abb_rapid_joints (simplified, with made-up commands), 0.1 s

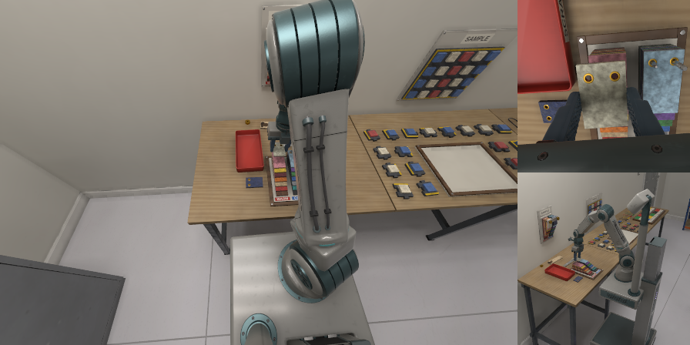R joints -27 23 -32 120 25 41 -20, 486 20 123, 4 7 -100, -2 -100 -7, 47. Torso joints 495. Base. Head -5 56. Camera -6 144 695, 56 -5 -83, -9 -100 0
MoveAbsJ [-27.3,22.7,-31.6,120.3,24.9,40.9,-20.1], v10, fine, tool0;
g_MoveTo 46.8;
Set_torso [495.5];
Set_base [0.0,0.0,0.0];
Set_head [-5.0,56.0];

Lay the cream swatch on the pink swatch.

MoveAbsJ [-26.4,23.4,-31.1,120.8,25.5,39.9,-21.2], v60, fine, tool0;
g_MoveTo 36.8;
Set_base [-0.1,0.0,0.0];
